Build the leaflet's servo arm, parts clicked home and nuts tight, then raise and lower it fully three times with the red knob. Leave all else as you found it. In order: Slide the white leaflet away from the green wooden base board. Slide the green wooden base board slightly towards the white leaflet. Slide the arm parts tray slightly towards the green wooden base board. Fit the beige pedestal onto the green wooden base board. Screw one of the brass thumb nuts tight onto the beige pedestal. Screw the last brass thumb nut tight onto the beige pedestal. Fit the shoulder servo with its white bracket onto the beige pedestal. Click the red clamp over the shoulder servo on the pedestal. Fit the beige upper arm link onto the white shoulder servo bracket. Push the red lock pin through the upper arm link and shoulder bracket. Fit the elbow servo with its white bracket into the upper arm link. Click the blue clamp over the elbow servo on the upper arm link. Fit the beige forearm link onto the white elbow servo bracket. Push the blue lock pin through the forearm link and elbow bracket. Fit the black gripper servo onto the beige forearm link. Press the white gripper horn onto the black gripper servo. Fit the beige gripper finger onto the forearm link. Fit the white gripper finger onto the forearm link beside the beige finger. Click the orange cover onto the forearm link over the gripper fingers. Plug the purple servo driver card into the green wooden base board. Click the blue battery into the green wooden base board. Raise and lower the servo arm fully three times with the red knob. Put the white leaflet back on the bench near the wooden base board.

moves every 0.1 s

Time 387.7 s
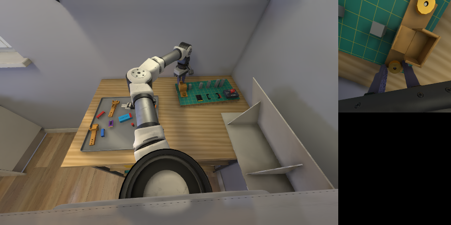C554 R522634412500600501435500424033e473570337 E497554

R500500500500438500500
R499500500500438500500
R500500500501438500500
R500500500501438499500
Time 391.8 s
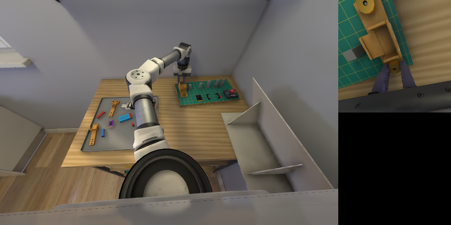C554 R522635412501600500400501500024e472571337 E497554

hold
R500501500500501500533
hold
hold
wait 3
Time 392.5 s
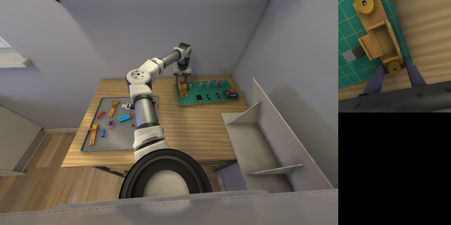C554 R522635412500600500400500501054e472571337 E497554

hold
hold
R500496500
R500490500
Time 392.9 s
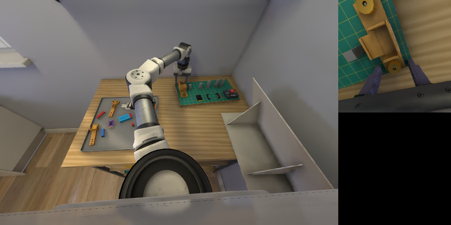C554 R522634412501600500400500501057e472571337 E497554

R498482498500499500500
R494474496500497500500
R485466491500492500500
R474458485500486500500
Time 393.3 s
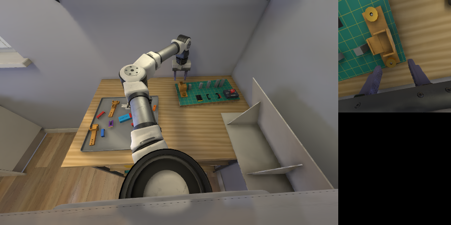C554 R517623410500600501400500494057e469566335 E497554

R463463479500481500500
R454477473500476500500
R448493470499473500500
R446503469499472500500
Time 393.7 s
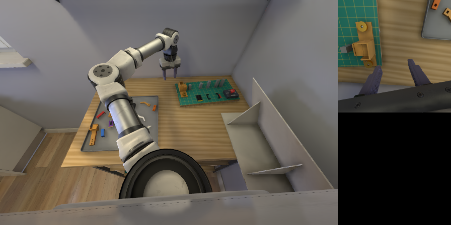C554 R499614399500600501408500461057e451559325 E497554

R445509469499472500500
R445511468500472500500
R445511468500472499500
R446511468499472499500
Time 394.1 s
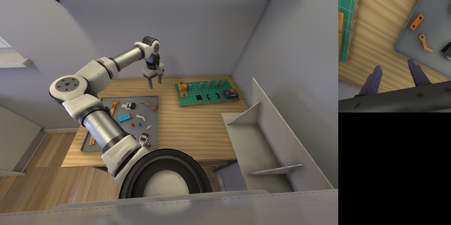C554 R477618386500600501430501428057e433559310 E497554

R446511469499472500500
R446512469499472500500
R446513469500472500500
R448515469500473500500
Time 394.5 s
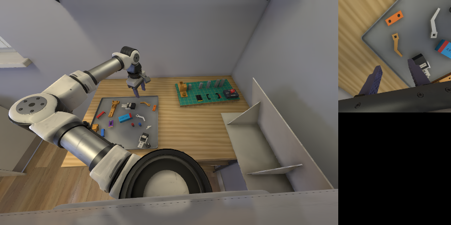C554 R455623373500600501464501407057e421559293 E497554

R453517472500476500500
R460518477500480500500
R470518483499485500500
R481517489499490500500
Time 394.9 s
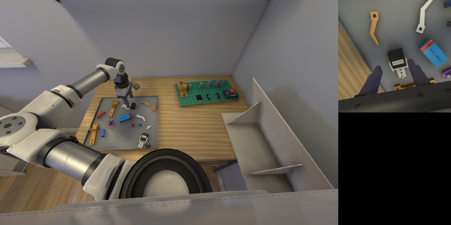C554 R440631364500600500489500401057e415562279 E497554

R490512495500495500500
R496506498
hold
hold
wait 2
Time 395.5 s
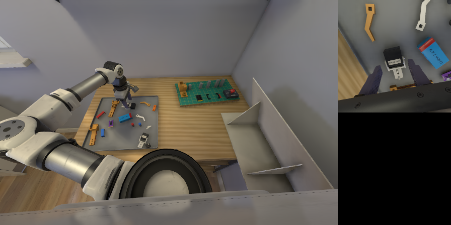C554 R439633363500600501492501400057e414563278 E497554

R500504500500499500500
R500509499
R500513499499499500500
R500513500
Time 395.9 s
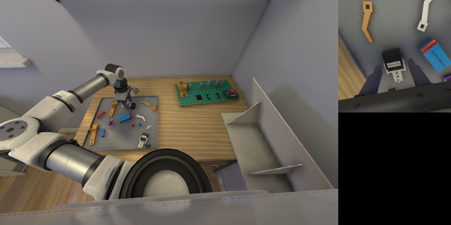C554 R439637363500600500493500400057e414564278 E497554

R500513501
R500511500
R500506500
hold
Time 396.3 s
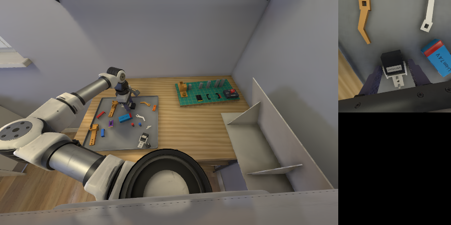C554 R439640363500600500493500400057e414566279 E497554

R500500500
hold
R500500500500500500460
R500500500500500500460
R500500500500500500460
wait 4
R500500500500500500460
R500500500500500500490
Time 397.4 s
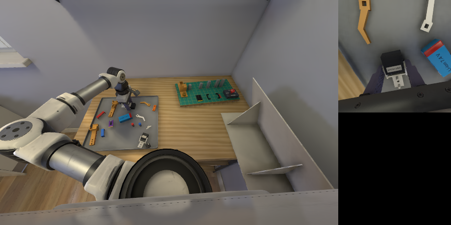C554 R439640363500600500493500400044e414567279 E497554

R500500500500500500490
R500499500500500500490
R501494500
R503487501500497500500
R512480505500486500500
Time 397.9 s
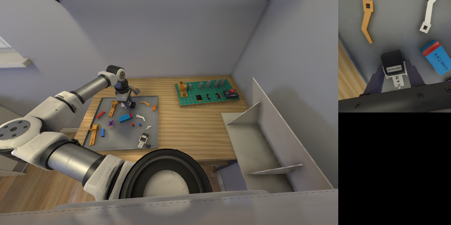C554 R440637364500600500497500400044e414565279 E497554

R523477510500475500500e506489513
R533478513500466500500e509489520
R538480515500460500500
R540482515501457500500
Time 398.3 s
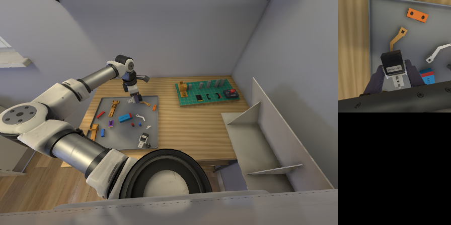C554 R453628369500600499545500411044e418560286 E497554

R541485516501456500500
R540487516501457500500
R540489516500457499500
R540489516501456499500
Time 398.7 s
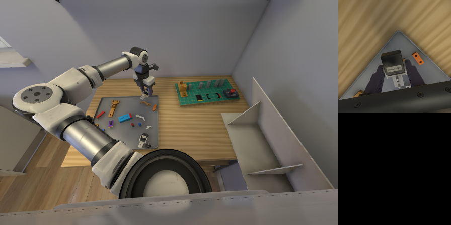C554 R469623375500600499588500452044e424555297 E497554

R540489515501456499500
R540489515501456500500
R539490515500457500500
R539490516500457500500
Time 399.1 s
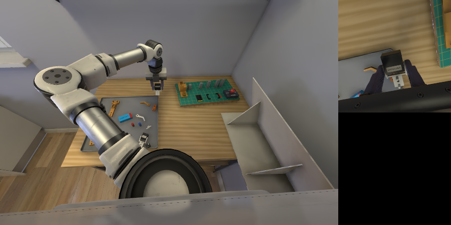C554 R485619382500600500599500512044e433550307 E497554

R540490516500456499500
R540489516501456499500
R540490515501456500500
R540491515500457500500
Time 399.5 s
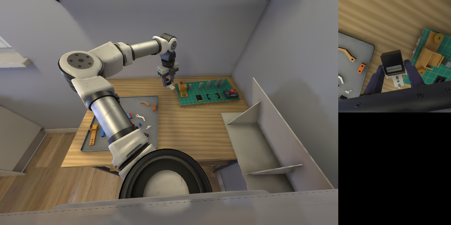C554 R501615388500600500574500567044e445545317 E497554

R540492515500457499500
R539496516500457499500e529505522
R539501515500456500500e529511522
R539507515500457500500e531511521
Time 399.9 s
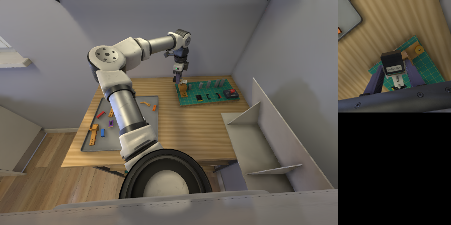C554 R517614394501600499522501598044e457546325 E497554

R536511514500461500500
R526513510501472500500
R514515505501483500500
R505510503
